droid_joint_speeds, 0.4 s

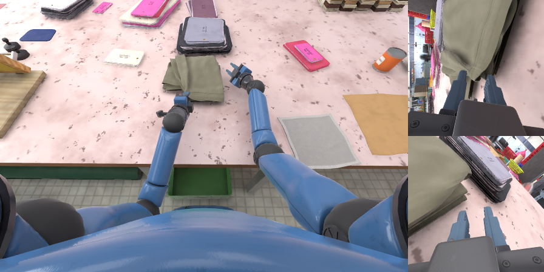R joints 1 34 62 49 -31 -100, 834 -141 70, 90 37 -24, 42 -53 74, 26. L joints -17 5 113 -11 -53 -75, 631 79 70, 90 -12 -42, -42 -2 -91, 30. Torso joints 491. Base. Head 0 60. Camera 97 0 651, 50 0 -87, 0 -100 0

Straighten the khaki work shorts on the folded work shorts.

[0.01, 0.01, 0.04, -0.03, -0.06, -0.04, 0.47, -0.01, 0.03, 0.05, -0.01, -0.08, -0.02, 0.25, 0.000, 0.000, 0.000, 0.000, 0.00, 0.00]
